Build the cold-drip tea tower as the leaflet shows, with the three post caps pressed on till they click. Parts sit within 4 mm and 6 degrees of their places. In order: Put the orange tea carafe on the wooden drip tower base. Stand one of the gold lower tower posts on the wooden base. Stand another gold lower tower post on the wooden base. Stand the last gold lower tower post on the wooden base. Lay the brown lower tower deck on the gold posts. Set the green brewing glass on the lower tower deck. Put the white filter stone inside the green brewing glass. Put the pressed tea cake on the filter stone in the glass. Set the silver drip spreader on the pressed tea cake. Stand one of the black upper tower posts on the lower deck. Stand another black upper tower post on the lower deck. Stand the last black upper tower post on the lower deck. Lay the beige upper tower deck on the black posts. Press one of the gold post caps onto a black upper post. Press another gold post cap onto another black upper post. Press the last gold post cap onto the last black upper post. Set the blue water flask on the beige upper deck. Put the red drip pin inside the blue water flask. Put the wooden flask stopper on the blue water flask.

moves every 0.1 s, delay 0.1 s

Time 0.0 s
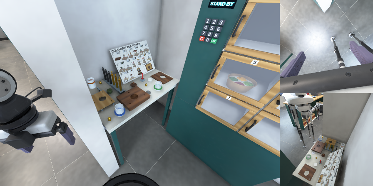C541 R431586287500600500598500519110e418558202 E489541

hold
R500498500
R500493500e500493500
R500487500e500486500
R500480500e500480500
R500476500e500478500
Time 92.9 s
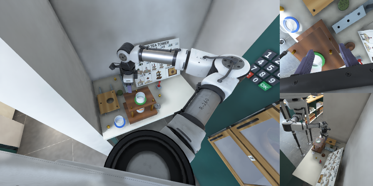C554 R484630355500600500500500600062e564560310 E509554

R463527534e462518532
R464530533e460517529
R468535530
R473541526
R480546519
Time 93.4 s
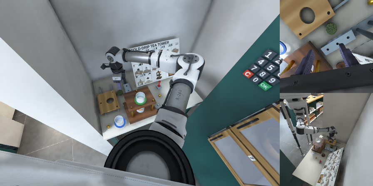C554 R466646373500600500500500600062e544570327 E509554

R487546513e480524509
R494537506
R498524502
R500512501
R500504500
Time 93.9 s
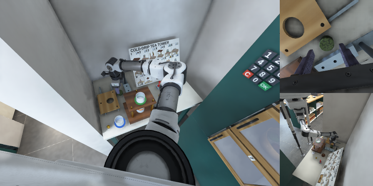C554 R462664378500600501500499600062e534581331 E509554

hold
hold
R500506500
R500512500
R500517500
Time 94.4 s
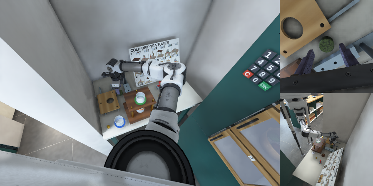C554 R462667378500600501500499600062e534583331 E509554

R500518501
R500516501
R500510500
R500505500
hold
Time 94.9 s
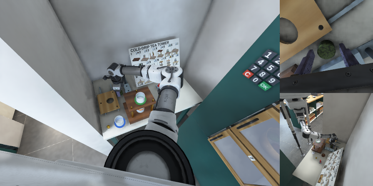C554 R462674378500600501500499600062e533587331 E509554

hold
R500500500500500500480
hold
hold
hold
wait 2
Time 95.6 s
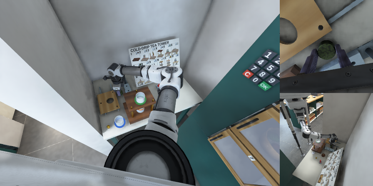C554 R462674378500600501500499600043e533588331 E509554

hold
R500500500500500500497
R500500500500500500496
R500500500500500500490
R500500500500500500514
R500500500500500500504
hold
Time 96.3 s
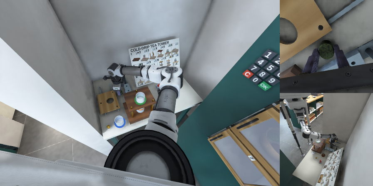C554 R462674378500600501500499600036e533588331 E509554

hold
hold
hold
hold
R500500500500500500497
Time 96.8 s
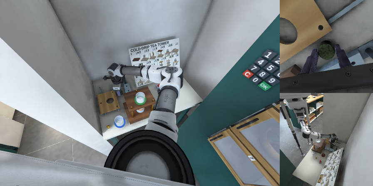C554 R462674378500600501500499600042e533588331 E509554

hold
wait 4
R500498500
R500496500
R500493500
R500490500
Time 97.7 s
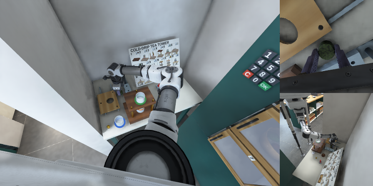C554 R462673378500600501500499600039e533587331 E509554

R500481500
R500471499
R502459498e507477499
R504451496e509470498
R509448491
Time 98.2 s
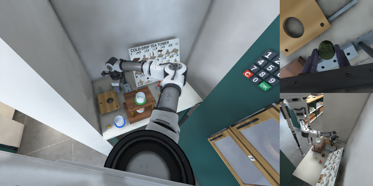C554 R462661377500600501500499600039e535581331 E509554

R515451485
R523457479e528474484
R528463474
R532468469
R535472467
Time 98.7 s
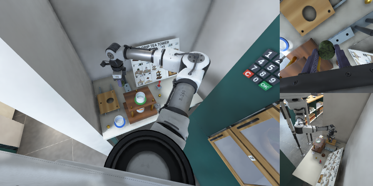C554 R471636368500600502500498600039e548566324 E509554

R536475466e536482468
R537476466e536482464
R537477466e535485461
R536481466e532490460
R532491470e526495464
